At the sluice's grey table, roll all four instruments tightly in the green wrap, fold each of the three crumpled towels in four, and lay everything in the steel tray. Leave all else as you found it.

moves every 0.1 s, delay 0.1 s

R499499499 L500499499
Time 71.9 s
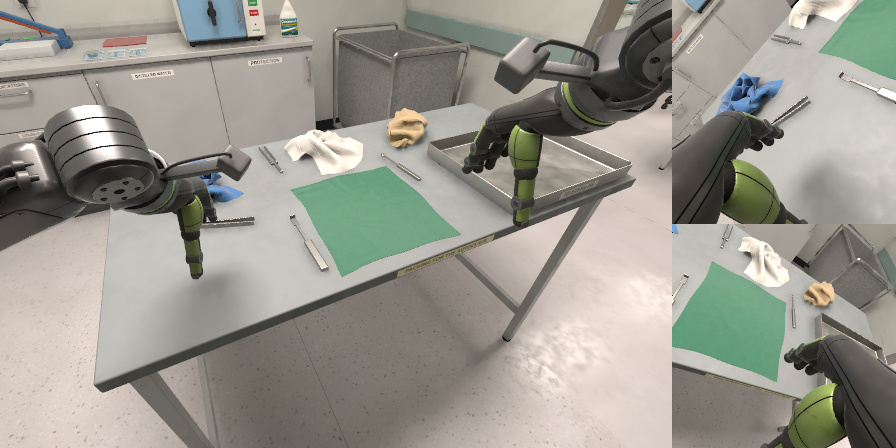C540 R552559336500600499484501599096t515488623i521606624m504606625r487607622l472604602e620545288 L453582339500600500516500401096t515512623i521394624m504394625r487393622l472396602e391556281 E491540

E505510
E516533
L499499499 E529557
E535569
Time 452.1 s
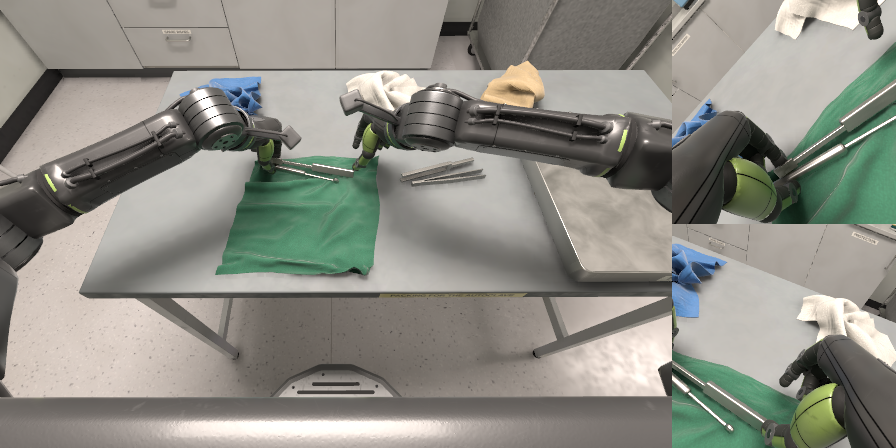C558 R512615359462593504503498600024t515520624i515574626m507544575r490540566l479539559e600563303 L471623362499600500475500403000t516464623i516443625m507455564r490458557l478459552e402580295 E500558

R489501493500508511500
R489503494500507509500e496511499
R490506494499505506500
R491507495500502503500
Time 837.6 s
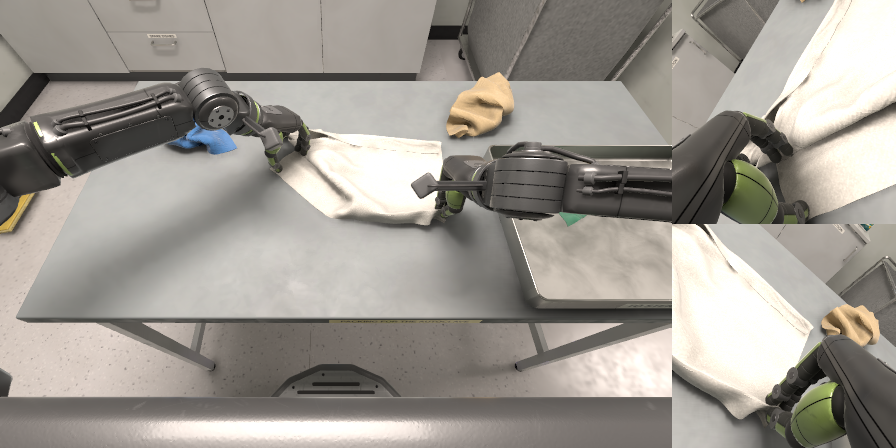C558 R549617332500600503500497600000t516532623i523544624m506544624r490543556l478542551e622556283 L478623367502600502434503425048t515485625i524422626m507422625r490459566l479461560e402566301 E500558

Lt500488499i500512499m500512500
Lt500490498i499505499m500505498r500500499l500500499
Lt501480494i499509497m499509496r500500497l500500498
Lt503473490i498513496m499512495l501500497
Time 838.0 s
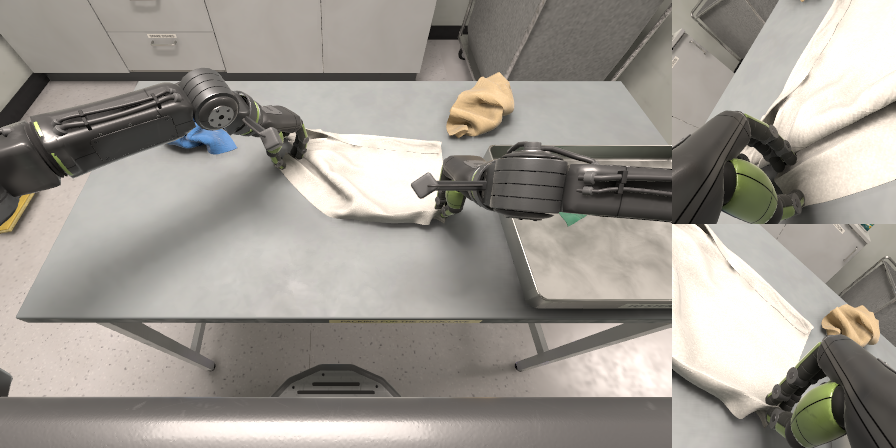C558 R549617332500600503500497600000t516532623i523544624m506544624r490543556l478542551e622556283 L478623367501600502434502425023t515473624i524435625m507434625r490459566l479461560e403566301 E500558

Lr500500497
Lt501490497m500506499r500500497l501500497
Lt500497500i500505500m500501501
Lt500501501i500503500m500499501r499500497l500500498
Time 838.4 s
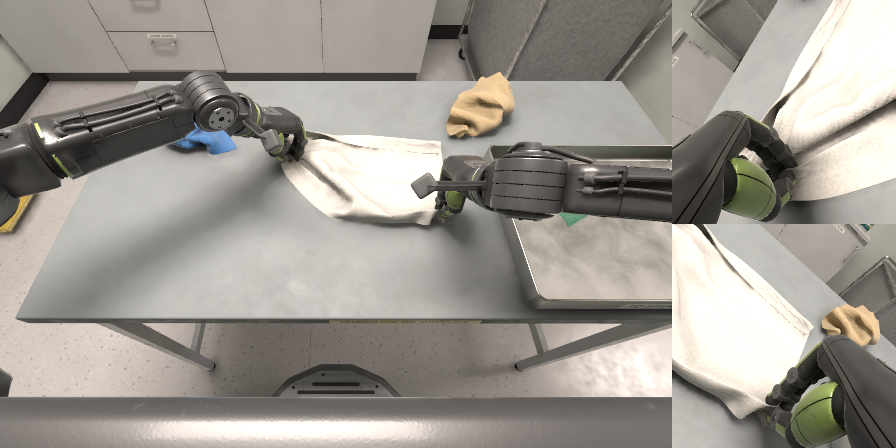C558 R549617332500600503500497600000t516532623i523544624m506544624r490543556l478542551e622556282 L478624367501600502434503425000t516455619i523442623m506444621r491459562l480461556e402567301 E500558

L500499499t499504502i500503500m500499501r499500497l500500498
Lt499505502i500502500m500499501l500500498
Lt499506503i500501501m500499502r500499498l500499498
Lm500499501l500499499
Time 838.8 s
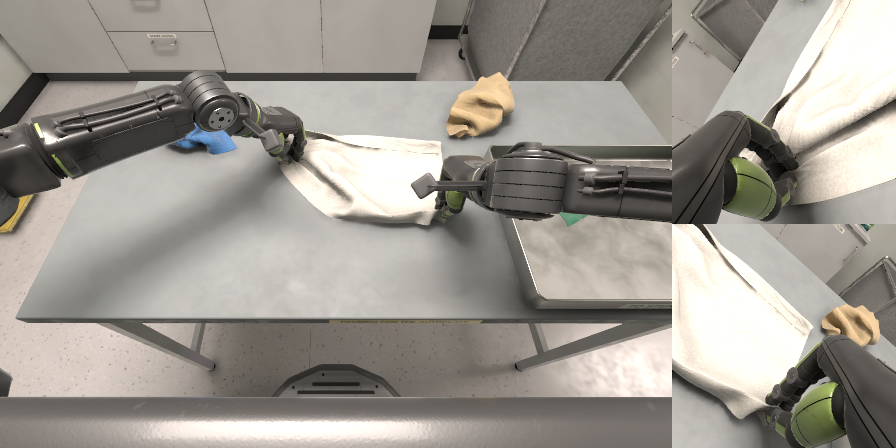C558 R549617332500600503500497600000t516532623i523544624m506544624r490543556l478542551e623556282 L478624367502600502434503425000t516458621i523443624m506443623r490460559l479461554e402567301 E500558

Lt500504502i500499501r500499500l500498500
Lm500500501r500499502l500499502
Lr500500503l500500503
Lt500496499i500502499m500502499r500500503
Lt501487495i499507497m500507497r500500501
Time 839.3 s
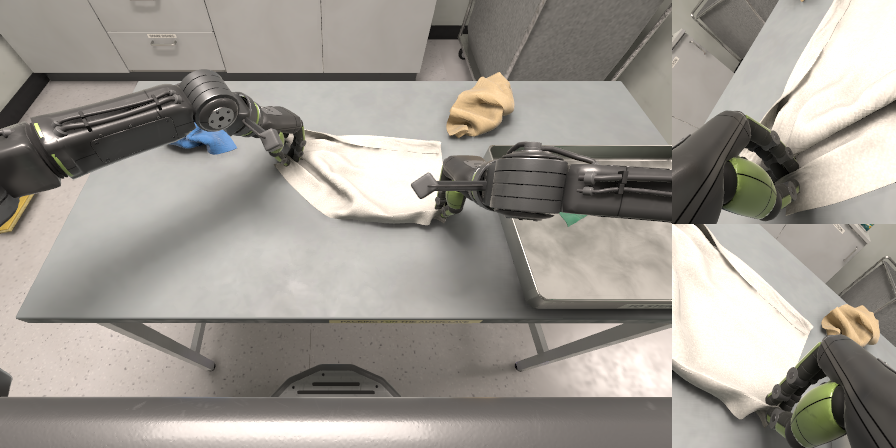C558 R549617332500600503500497600000t516532623i523544624m506544624r490543556l478542551e622556283 L478624367502600502434503425005t515462623i523443625m506442625r490458560l478459554e402566301 E500558

Lt503478491i498511496m500511495r500500498l501500499
Lt503479491i498511496m500510496l501499498
Lt503480491r500500497
Lt503479490i498512495m499508496r500499497l500499498
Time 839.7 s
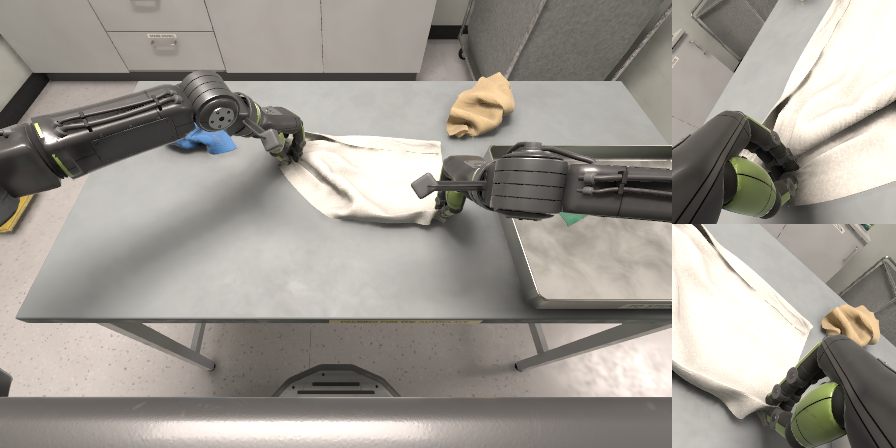C558 R549617332500600503500497600000t516532623i523544624m506544624r490543556l478542551e622556283 L478624367502600502434503425000t515458622i523446624m506447623r490459560l479460554e402566301 E500558

Lt503478490m499509496l500500498
Ll500500498
Lr499499498l500499498
Li498513495m499509495
hold
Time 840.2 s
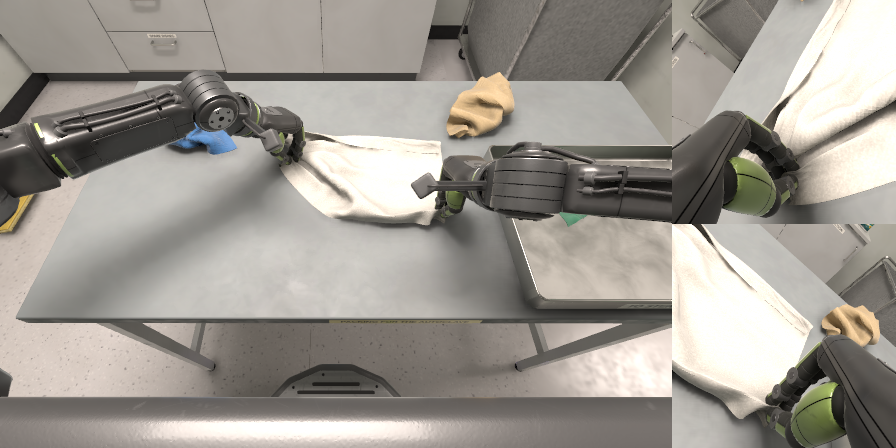C558 R549617332500600503500497600000t516532623i523544624m506544624r490543556l478542551e622556283 L478624367502600502434503425000t516458623i523446624m507447623r490457556l478458551e402567301 E500558

Li497513495
Lt502477489
L500498499m499509495
L499495499
L499492499
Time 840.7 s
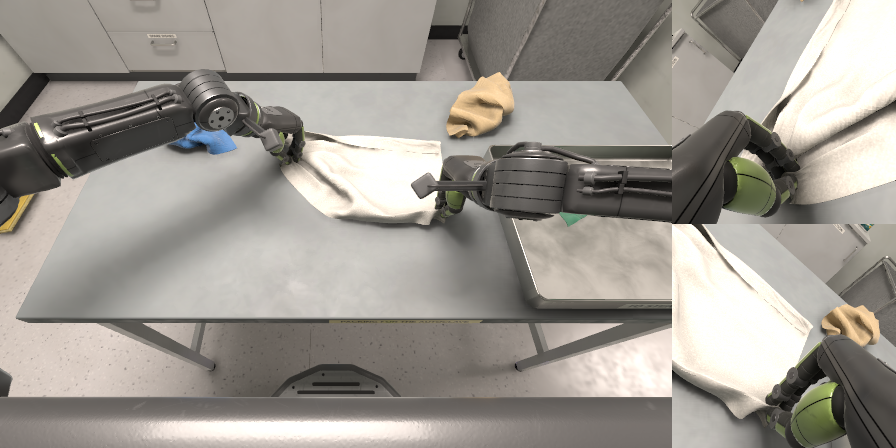C558 R549617332500600503500497600000t516532623i523544624m506544624r490543556l478542551e622556283 L478623366501600502434502425000t515458623i523446625m506448623r489457556l478458551e402566301 E500558

L500490499
L500489499
L500490500
L500490500
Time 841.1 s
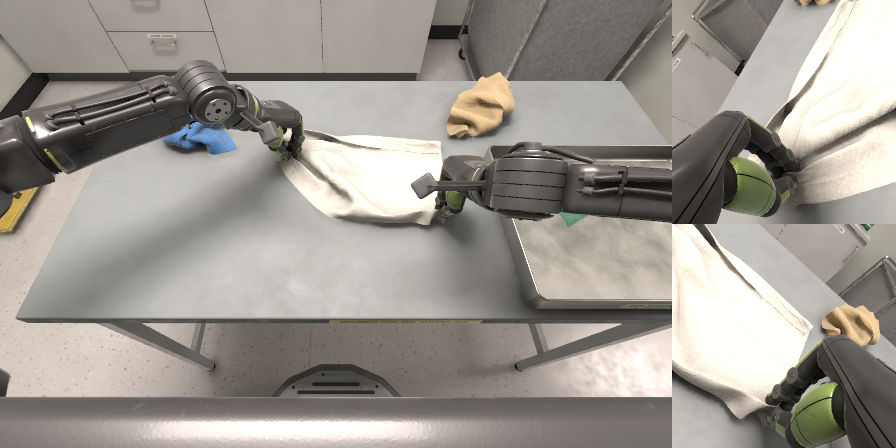C558 R549617332500600503500497600000t516532623i523544624m506544624r490543556l478542551e623556282 L478620366502600502434503425000t515458623i523446625m506448623r489457556l478458551e402565301 E500558

L500490499
L500491499
hold
hold
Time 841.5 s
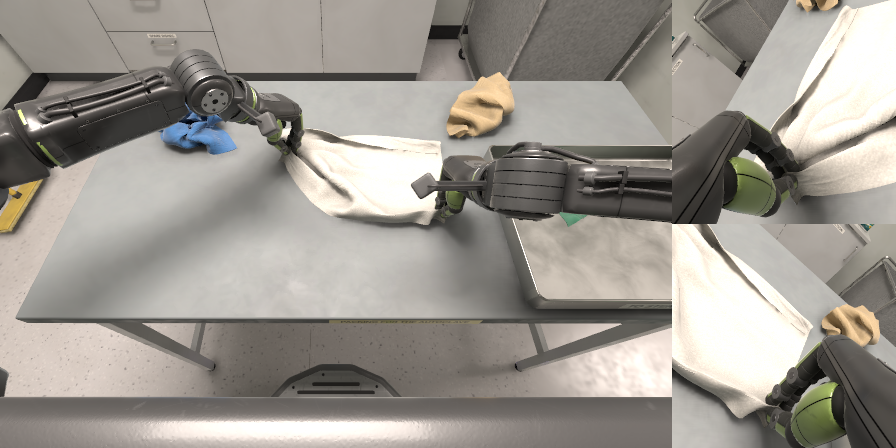C558 R549617332500600503500497600000t516532623i523544624m506544624r490543556l478542551e623556282 L479616367502600502434503425000t515458623i523446625m506448623r489457556l478458551e402564301 E500558

hold
L499499499
hold
R500498500 L499498498
R500495500 L499496497500499500500
R499491501 L498491496500498500500
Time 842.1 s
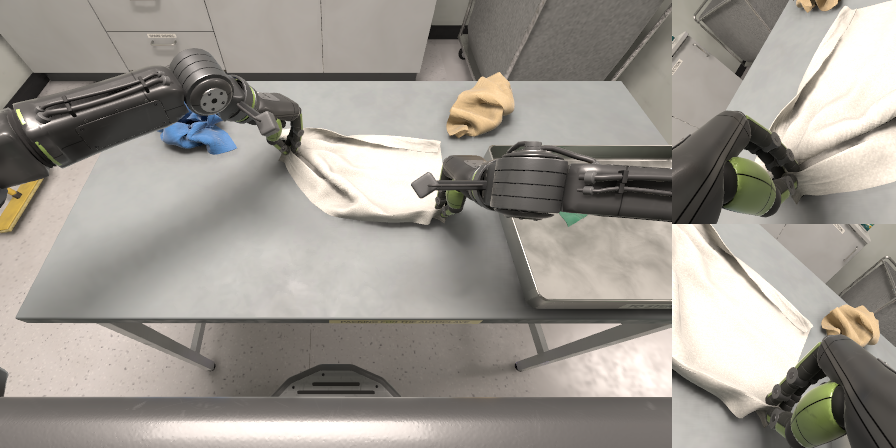C558 R550617332500600503500497600000t516532623i523544624m506544624r490543556l478542551e623556282 L478616366502600502434503424000t515458623i523446625m506448623r489457556l478458551e402563301 E500558

R499486503 L498486493499496500500
R499481504499500500500 L497482491499495500500
R500477505e498486503 L495478489499494501500
R499474506499500500500 L494476489500494501500
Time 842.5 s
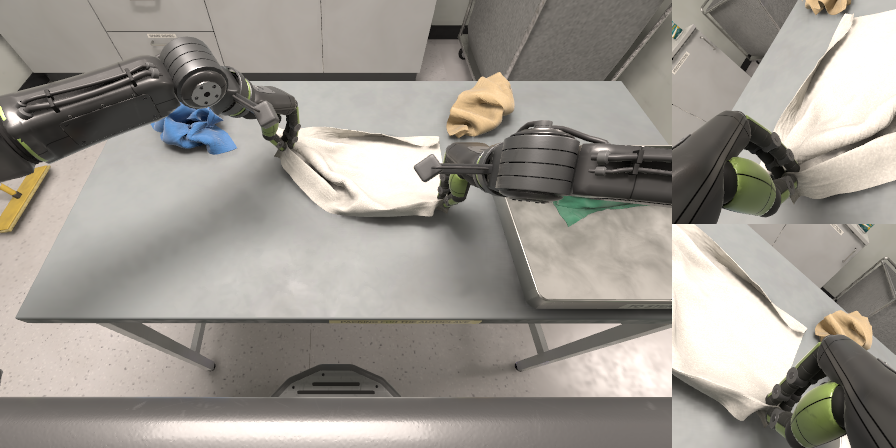C558 R549611334500600502500498600000t516532623i523544624m506544624r490543556l478542551e622553283 L477610363501600501439502420000t515458623i523446625m506448623r489457556l478458551e400561300 E500558

R499473506 L495475488499493501500
R499473506499500500500 L495474488499493500500
R499473505 L495474488499493500500
R499471503500499500500 L494472487499492501500e495485497
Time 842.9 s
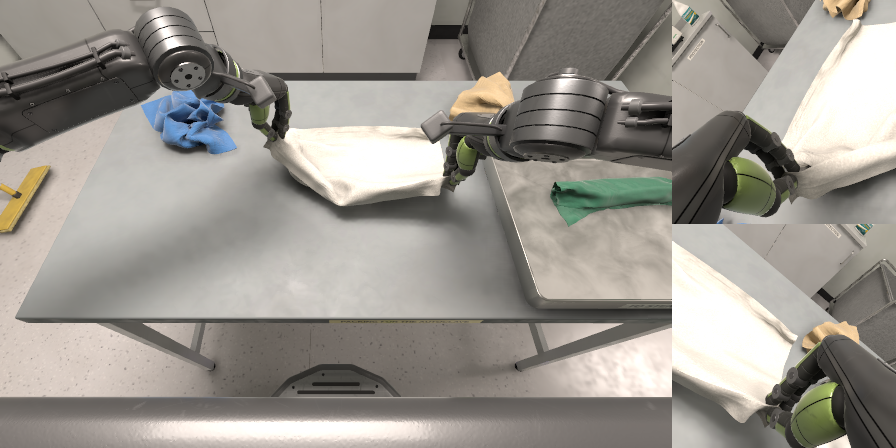C558 R549599337500600500500500600000t516532623i523544624m506544624r490543556l478542551e622547284 L475599359501600501448501415000t515457623i523446625m506448623r489457556l478458551e397556298 E500558

R500470502 L493471487500492501500e495482497
R500470501500499500500 L493471487500492500500
R500471500 L493471486499491500500
R499469500500499500500e498484500 L492469487500491500500
